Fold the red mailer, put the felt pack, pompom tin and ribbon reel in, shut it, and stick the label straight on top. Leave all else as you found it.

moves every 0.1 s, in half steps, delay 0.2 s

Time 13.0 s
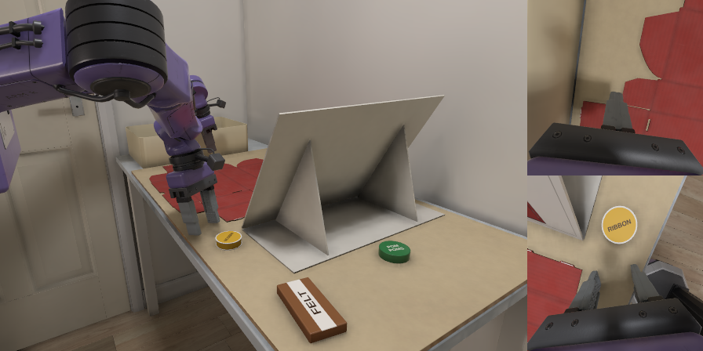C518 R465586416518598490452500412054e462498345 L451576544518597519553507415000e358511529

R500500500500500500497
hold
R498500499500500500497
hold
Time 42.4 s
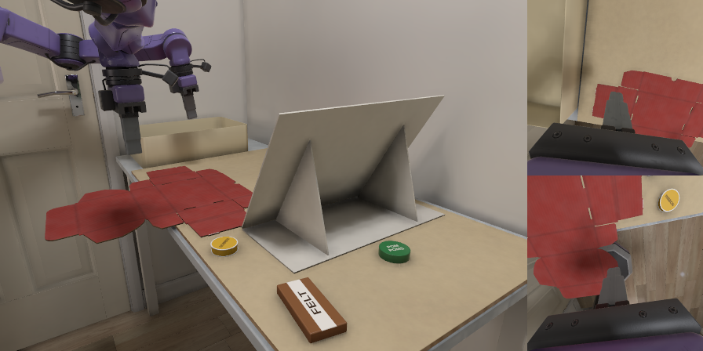C518 R432545419500600500553500415000e461479341 L439544527511599511553504415000e350492528

hold
hold
R500474507503500502500 L494474498500508497500
R502456521508500503500 L484458498496518495500
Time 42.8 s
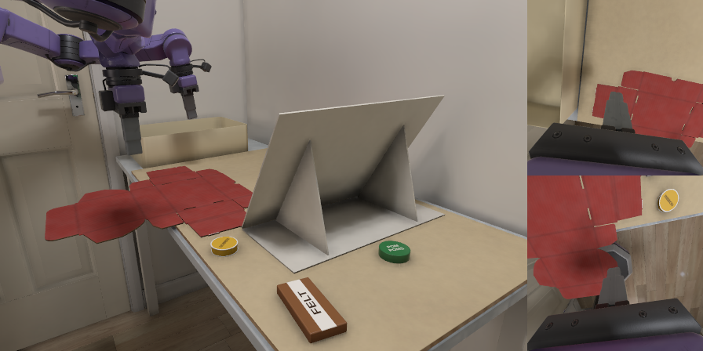C518 R432545418500600500552500415000e461481340 L439544527511599511553504415000e350493528

R508476559514502508500 L451482495493538490500
R513518595519502512500 L415526493488554489500
R520558623520502513500 L384564488482562487500
R523578635519502512500 L369574484480560487500
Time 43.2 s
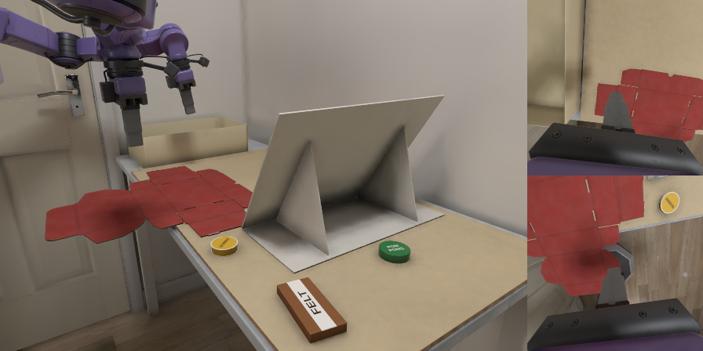C518 R433541421499600503552503415000e461480341 L437540527514599509546502411000e346491530

R525586637514502508500 L364576475475550486500
R523592632e484562608 L361574465473536489500
R522596627e475560616 L364574457468520489500
R519602617500502497500 L369578451466504489500
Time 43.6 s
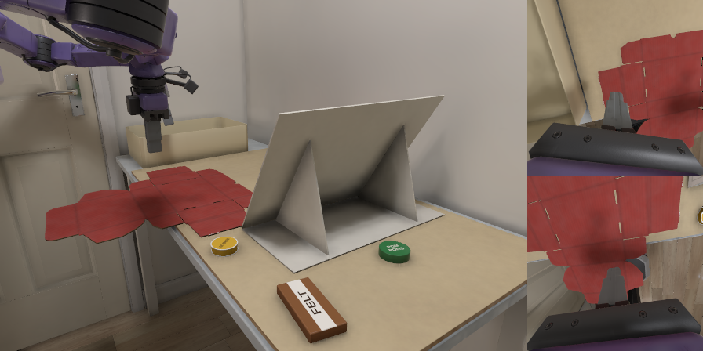C518 R436551441492599512551515415000e461488353 L418551525522597494515490402000e323491532

R514600588 L379586444461488488500
R505592556 L391594438460474487500
R502564527500500497500 L410604430458460486500
R500536510 L432608428459450484500
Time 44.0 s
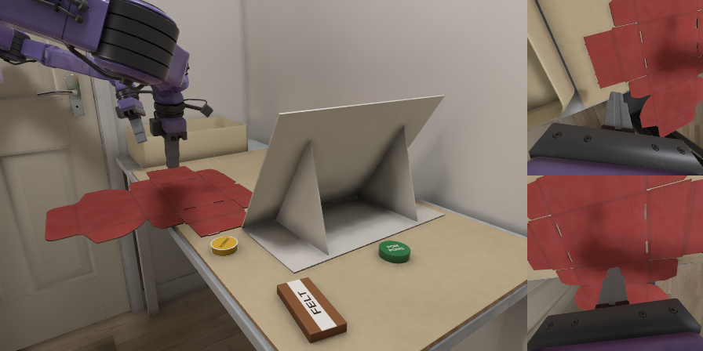C518 R440566460491599512550515415000e457497371 L397563518527593475507473404000e303484530

L463600437467456487500
R500504500501500498500 L491584453477466490500
L505556471488480493500
hold
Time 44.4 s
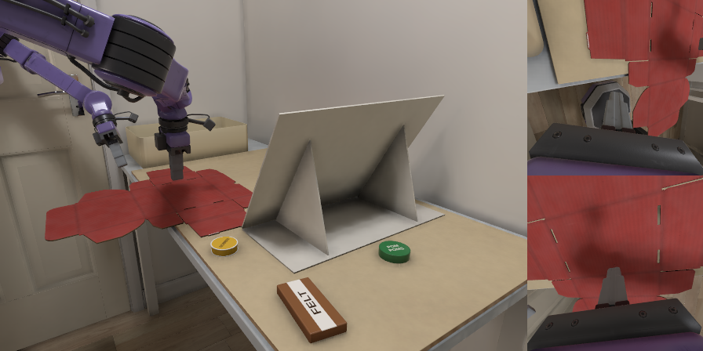C518 R440574463492599512550514415000e455500376 L385580507541583463524451416000e297482528

hold
hold
hold
hold
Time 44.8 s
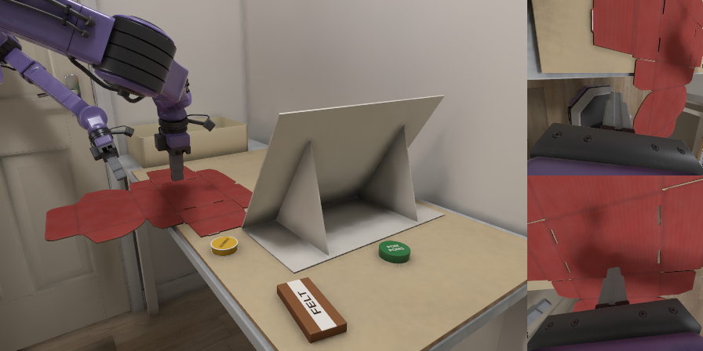C518 R440574463493599513550514415000e455500376 L386587503547580462530446422000e298486527

R500544500 L518524483e508536493
R500584500 L534546468
R498592499 L548566453
R500566500 L553572450
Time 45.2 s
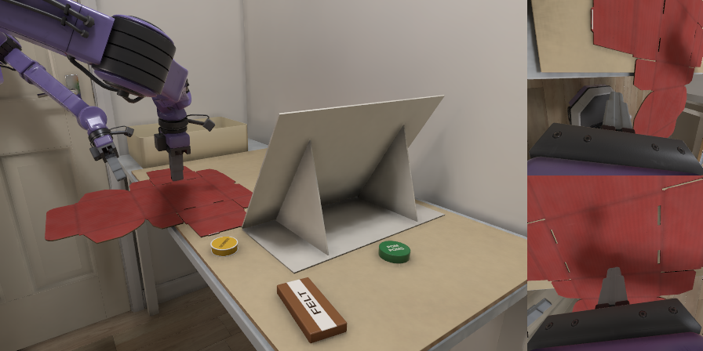C518 R440575463493599513550515415000e454501376 L386587503547580463530446421000e298487527

R500534500 L554574448
L549564452
L532510471
L512448494
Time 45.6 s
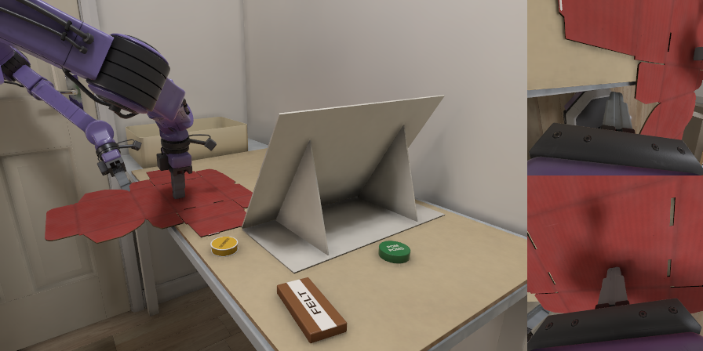C518 R440587463493599512550514415000e451506377 L394598495546580462530446422000e304500525

L503394502
L506370495
L517380475e479448514
L528402456
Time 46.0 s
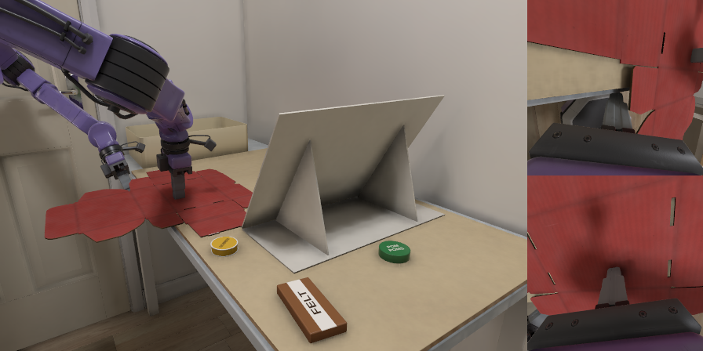C518 R440587464493599513550515415000e451506377 L397595492547580463530446421000e306501525

L535434441
L541460433
L543486430
L542510431
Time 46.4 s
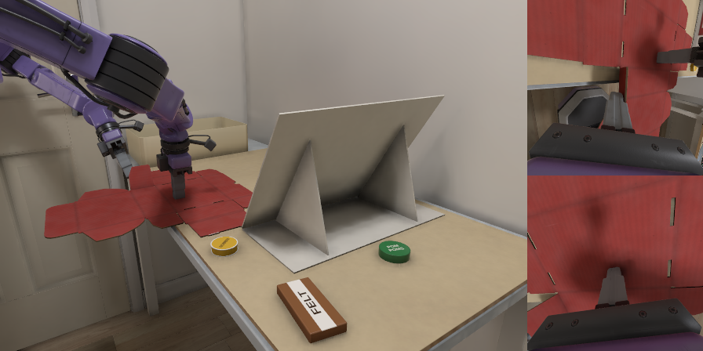C518 R440587464493599513550514415000e451506377 L401579487546580463530446421000e304495527

L536528439
L529538452
L521540466
L514536478e516536482
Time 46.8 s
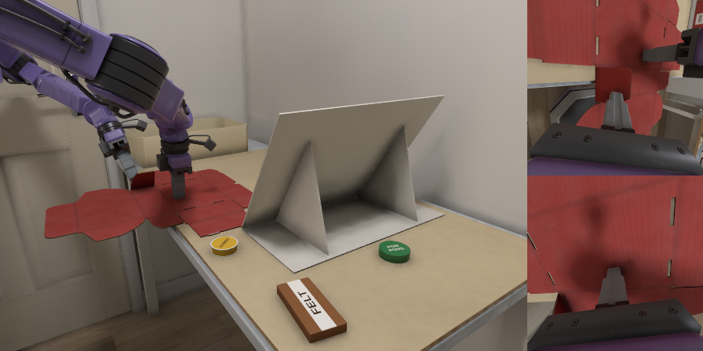C518 R440587464493599513550514415000e451506377 L407578476547580462530446421000e310502525

L508526486
L501512496
L483474512
L464436528
